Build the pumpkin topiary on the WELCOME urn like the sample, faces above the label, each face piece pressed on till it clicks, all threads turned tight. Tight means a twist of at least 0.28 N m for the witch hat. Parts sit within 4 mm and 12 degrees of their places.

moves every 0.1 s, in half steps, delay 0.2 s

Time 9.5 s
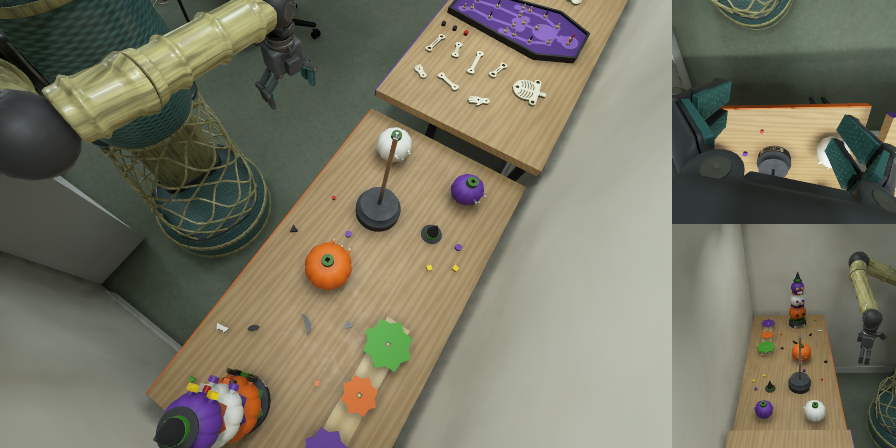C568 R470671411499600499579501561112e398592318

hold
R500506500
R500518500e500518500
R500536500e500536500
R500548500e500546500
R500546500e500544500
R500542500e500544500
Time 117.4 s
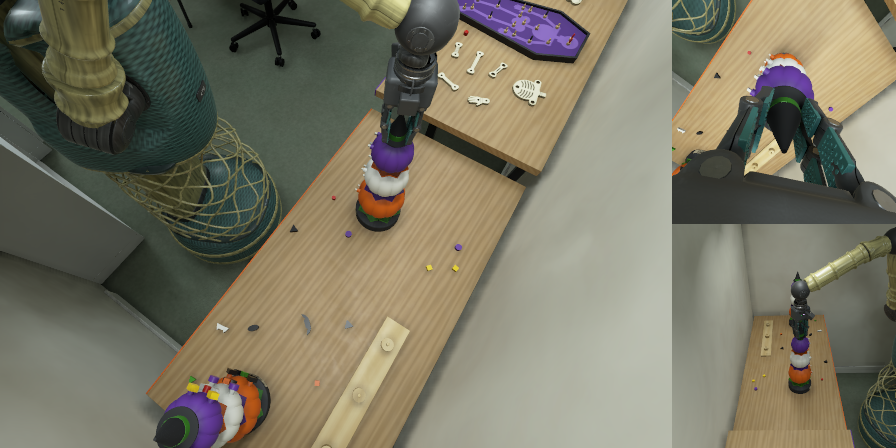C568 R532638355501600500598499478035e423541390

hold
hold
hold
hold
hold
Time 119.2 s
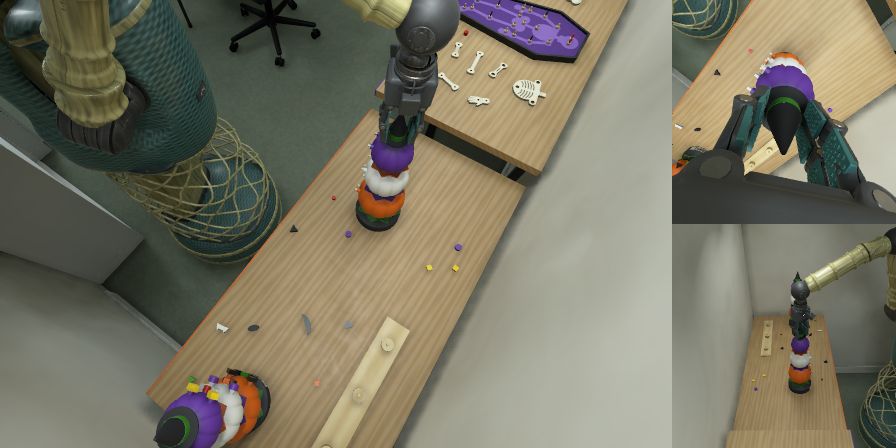C568 R532638355500600499600500490043e423540387

R500500500500400500500
R500500500502398500500
R500500502502398500500
R500500502500398500500
R500500500500398500500
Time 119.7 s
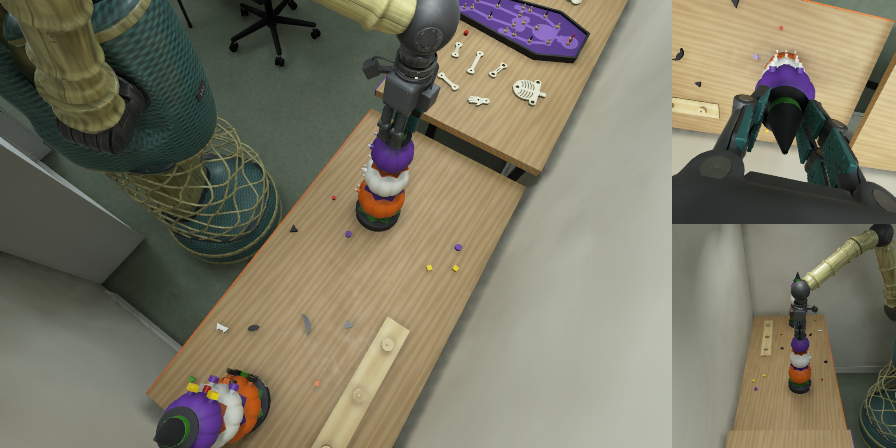C568 R532638355500600499558500582043e419539363

R500500500502398500500
R500500500502398500500e502530408
R500500500500400500500
R500498502500400500500
R500500502500398500500
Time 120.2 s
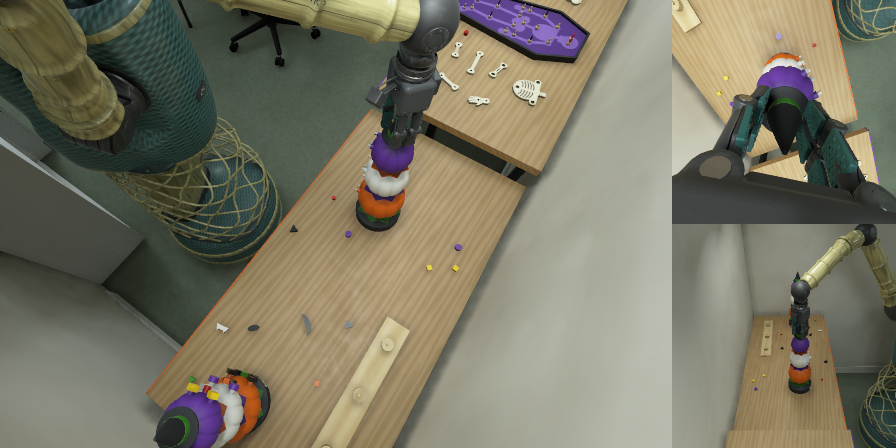C568 R532639355500600500467500594043e418544339

R500500500502398500500
R500502500502396500500e511544429
R500500500500398500500
R500500502500398500500
R500500502500400500500e513544446
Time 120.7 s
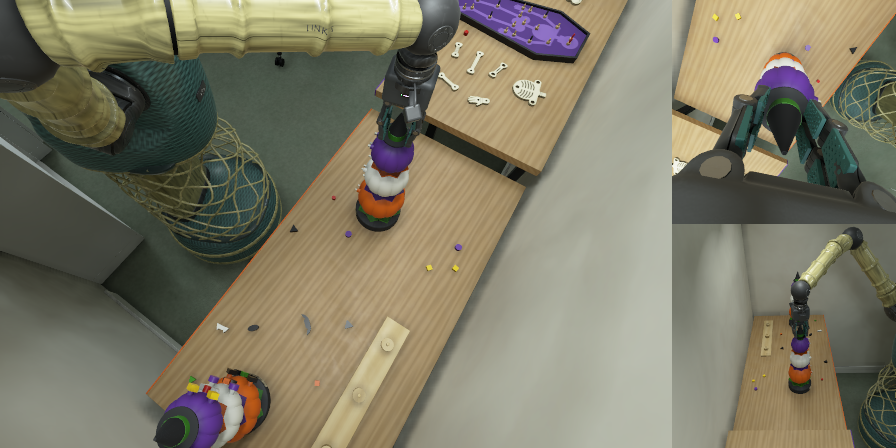C568 R532639355500600500403500526043e420554320

R500502500500410500500
R500500500502430500500
R500498502500456500490
R500498502500482500500
hold
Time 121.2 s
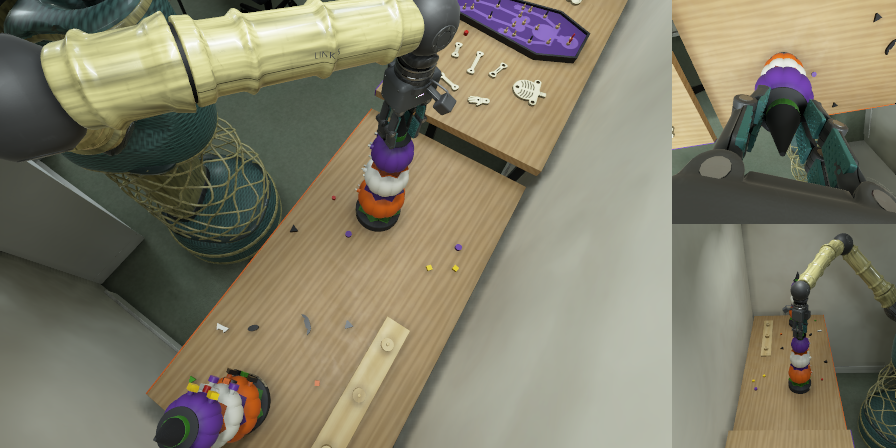C568 R532639355500600500414500450043e423564307

hold
R500502500500512500500
R500502500500532500500
R500502502500560500500
R500502502500586500500e491466537
